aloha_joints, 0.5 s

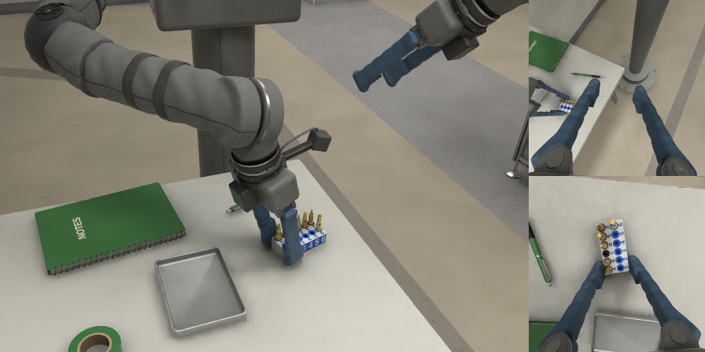R joints 75 17 -80 64 -121 99 -96, 621 -45 21, -9 25 -97, 94 35 0, 39. L joints 95 33 -91 70 -92 130 -161, 512 139 228, -54 -40 -74, -43 89 -17, 58. Camera 1191 -240 552, -79 23 -56, 27 96 2
[1.656, 0.578, -1.583, 1.229, -1.610, 2.262, -2.814, 0.46, 1.311, 0.304, -1.399, 1.112, -2.118, 1.720, -1.679, 0.32]

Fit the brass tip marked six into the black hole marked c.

[1.602, 0.543, -1.570, 1.157, -1.569, 2.262, -2.787, 0.34, 1.340, 0.318, -1.398, 1.144, -2.110, 1.748, -1.669, 0.24]
